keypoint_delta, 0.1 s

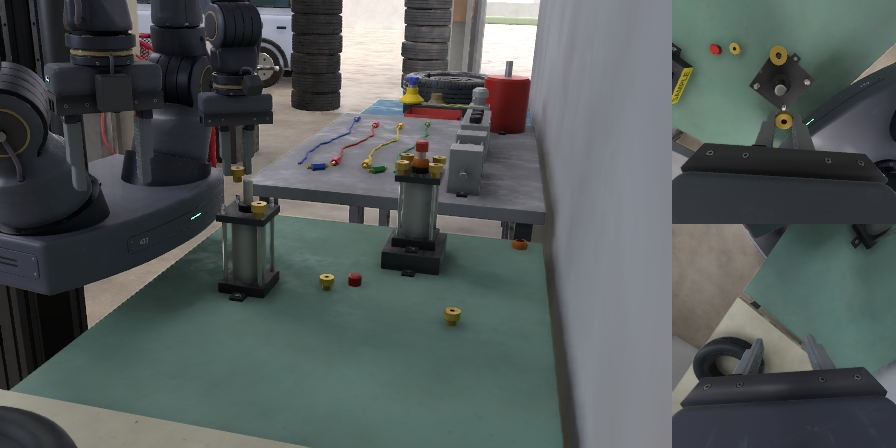R -244 198 724, 0 100 0, 84 0 54, 60. L -154 276 1070, 0 100 0, -94 0 -35, 23. Base. Camera 473, 1 33 95, 100 -3 0

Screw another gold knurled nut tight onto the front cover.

R500500500 L500503501521500507480500492 B500500500
